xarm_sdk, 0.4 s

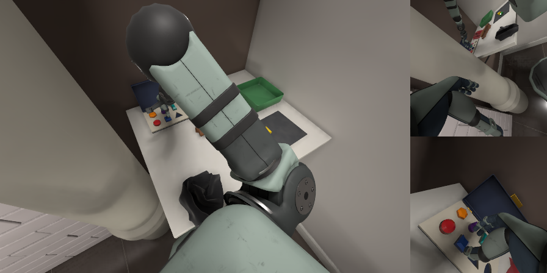R 565 -280 60, 0 0 -100, 97 -26 -1, 33, tips 12 16 105, 20 62 105, 5 62 105, -8 34 55. L 270 329 164, 1 0 -100, -58 82 -1, 81, tips 13 10 103, 18 -89 104, 3 -90 105, -11 -90 102. Base. Head -46 54. Camera 104 -51 552, 41 -42 -81, -72 -70 0
right.set_servo_cartesian([565.4, -280.0, 60.1, -179.7, -0.1, 74.9])
right.set_gripper_position(351)
right.move_thumb(12.2, 15.9, 104.9)
right.move_index(20.0, 62.0, 105.3)
right.move_middle(5.3, 61.7, 105.0)
right.move_ring(-8.5, 33.6, 55.2)
left.set_servo_cartesian([269.7, 329.2, 164.2, -179.6, 0.2, -144.7])
left.set_gripper_position(850)
left.move_thumb(12.6, 10.3, 103.3)
left.move_index(17.7, -89.0, 104.3)
left.move_middle(3.4, -89.5, 105.3)
left.move_ring(-10.5, -90.1, 102.1)
base.move(0.0, 0.0, 0.0)
head.move(-45.7, 54.3)

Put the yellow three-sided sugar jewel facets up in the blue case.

right.set_servo_cartesian([552.9, -288.3, 70.0, -179.8, -0.4, 73.8])
right.set_gripper_position(435)
right.move_thumb(12.2, 11.9, 103.9)
right.move_index(20.0, 66.1, 105.3)
right.move_middle(5.3, 66.7, 105.0)
right.move_ring(-8.4, 33.6, 55.3)
left.set_servo_cartesian([269.6, 329.1, 164.3, -179.6, 0.2, -144.7])
base.move(-0.2, -0.1, 0.0)
